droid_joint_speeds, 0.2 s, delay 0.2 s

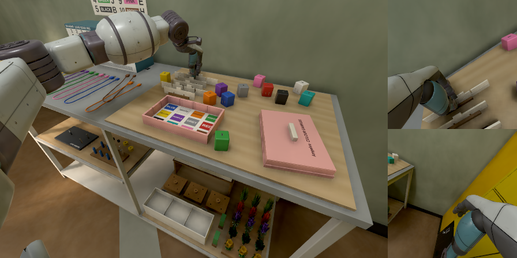R joints 43 98 18 109 93 -76 22, 635 -538 248, 0 0 -100, 100 0 0, 119, tips 21 -14 152, 30 130 154, 6 130 155. L joints 124 68 -81 82 68 -61 32, 880 582 49, 5 2 -100, -97 -24 -6, 0, tips 21 -49 153, 30 -67 155, 5 -67 154. Torso joints 268. Base. Head 40 39. Camera 247 55 378, 59 50 -63, 64 -77 0

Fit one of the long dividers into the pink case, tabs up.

[0.00, 0.00, 0.00, 0.00, 0.00, 0.00, 0.00, 0.00, 0.000, 0.000, 0.000, 0.000, 0.000, 0.000, 0.000, 0.000, 0.000, 0.09, 0.09, 0.10, 0.23, -0.01, -0.23, 0.08, 1.00, 0.000, 0.000, 0.000, 0.000, 0.000, 0.000, 0.000, 0.000, 0.000, 0.000, 0.000, 0.000, 0.00, 0.00, 0.00]
